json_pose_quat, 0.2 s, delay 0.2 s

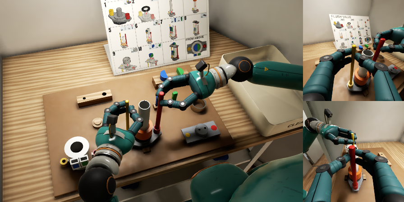R 412 -161 202, 44 87 -20, 89 -45 -1, 8, tips 0 -15 145, 12 10 146, -12 10 146. L 454 -65 201, 53 -82 -21, -84 -54 2, 2, tips 0 10 145, 12 -9 146, -12 -10 146. Base. Camera 145 207 770, 39 -47 -79, -72 -69 6
{"right": {"position": [0.412, -0.161, 0.202], "rotation": [0.334, -0.663, -0.404, -0.535], "gripper": 0.008, "thumb": [0.000, -0.015, 0.145], "index": [0.012, 0.010, 0.146], "middle": [-0.012, 0.010, 0.146]}, "left": {"position": [0.454, -0.065, 0.201], "rotation": [0.307, 0.685, -0.368, 0.549], "gripper": 0.002, "thumb": [0.000, 0.010, 0.145], "index": [0.012, -0.009, 0.146], "middle": [-0.012, -0.010, 0.146]}, "base": [0.000, 0.000, 0.000]}

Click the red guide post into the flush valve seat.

{"right": {"position": [0.412, -0.161, 0.190], "gripper": 0.000, "thumb": [0.000, 0.017, 0.126], "index": [0.012, -0.016, 0.131], "middle": [-0.012, -0.016, 0.132]}, "left": {"position": [0.454, -0.065, 0.189], "gripper": 0.000, "thumb": [0.000, -0.021, 0.126], "index": [0.012, 0.018, 0.130], "middle": [-0.012, 0.015, 0.131]}}
